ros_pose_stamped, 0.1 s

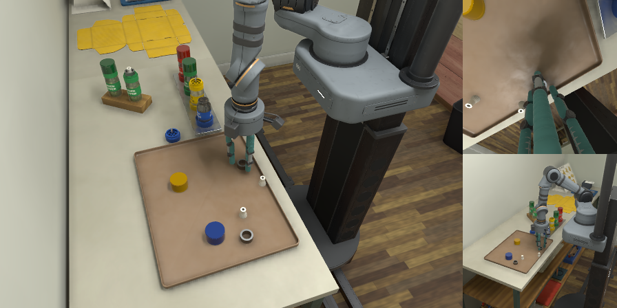R 345 66 31, 0 -1 -100, 18 -98 0, 45. Base. Camera 588 718 766, -21 -67 -71, -95 31 0
pose: {position: {x: 0.3446, y: 0.0664, z: 0.0310}, orientation: {x: 0.996, y: 0.090, z: -0.003, w: 0.003}}
gripper: {position: 0.0449}
base: {forward: 0.0000, left: 0.0000, turn_left: 0.000}

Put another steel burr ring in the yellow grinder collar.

pose: {position: {x: 0.3447, y: 0.0662, z: 0.0270}, orientation: {x: 0.996, y: 0.090, z: -0.002, w: 0.002}}
base: {forward: 0.0000, left: -0.0001, turn_left: 0.000}
